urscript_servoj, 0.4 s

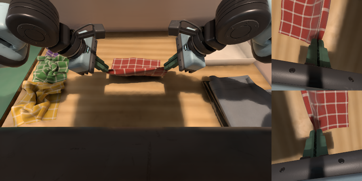R joints 129 49 -89 126 88 -69 -14, 462 -119 924, 24 35 -91, 97 0 25, 2. L joints 120 48 -80 126 85 -75 -14, 457 116 918, 22 -35 -91, -97 1 -24, 2. Torso joints 337. Base. Head 0 62. Camera 201 0 1218, 47 0 -88, 0 -100 0
servoj([2.2453, 0.8608, -1.5603, 2.2007, 1.5305, -1.1979, -0.2489]) # right
rq_move(250) # right
servoj([2.0860, 0.8417, -1.3953, 2.2057, 1.4851, -1.3044, -0.2468]) # left
rq_move(251) # left
set_torso([0.337])
set_base([0.000, 0.000, 0.0000])
set_head([-0.0005, 1.0805])

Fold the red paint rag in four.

servoj([2.1954, 0.8956, -1.5779, 2.3306, 1.4941, -1.1977, -0.1487]) # right
rq_move(252) # right
servoj([2.0317, 0.8795, -1.4115, 2.3350, 1.4601, -1.3016, -0.1506]) # left
rq_move(253) # left
set_base([0.000, 0.000, 0.0001])
